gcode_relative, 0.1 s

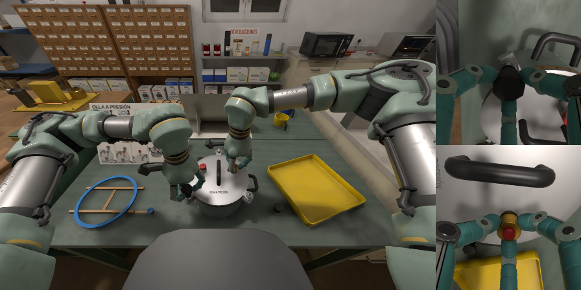R 446 -62 163, -1 0 -100, 91 -41 -1, 20, tips 0 -18 146, 16 10 146, -15 9 146. L 351 98 169, 0 0 -100, 77 64 0, 30, tips 0 23 146, 20 -11 146, -21 -11 146. Base. Head 0 42. Camera 111 0 577, 74 0 -68, 0 -100 0

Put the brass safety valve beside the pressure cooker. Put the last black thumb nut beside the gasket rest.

T1 G91 G1 X-0.3 Y0.2 Z0.0 A-0.1 B0.0 C11.3 S4.9
T2 G91 G1 X0.4 Y-0.2 Z0.5 A0.0 B0.0 C11.1 S15.0
